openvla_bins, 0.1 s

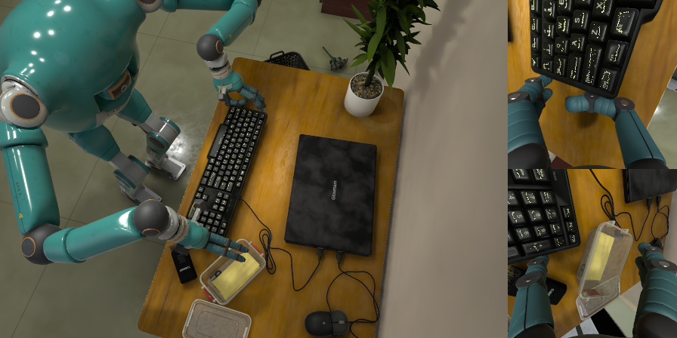R -88 195 964, 52 41 75, 80 9 -60, 126, tips 0 -75 146, 12 74 147, -12 74 147. L -38 -188 1214, 35 60 72, -91 5 40, 29, tips 0 -21 109, 12 -65 146, -12 -68 145. Camera 1037, -2 -42 -91

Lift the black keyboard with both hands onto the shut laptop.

132 124 118 128 128 128 255 128 128 128 128 128 128 128 128 128 132 124 117 128 128 128 29 128 127 126 128 128 128 128 128 128
